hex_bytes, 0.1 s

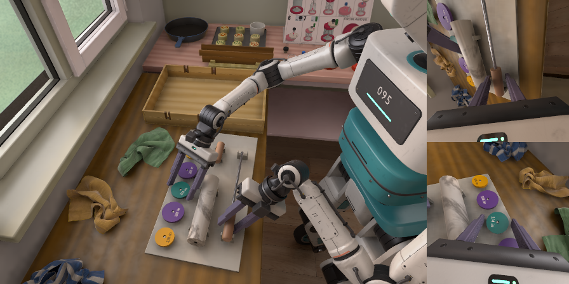R -131 780 528, -42 77 -48, -76 0 66, 78. L 22 766 395, -59 80 -8, 80 57 -19, 43. Base. Camera 808, -2 73 69, 100 3 0

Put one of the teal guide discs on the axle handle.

7FD7FE8048008008009E4800800800800800800E42800800800
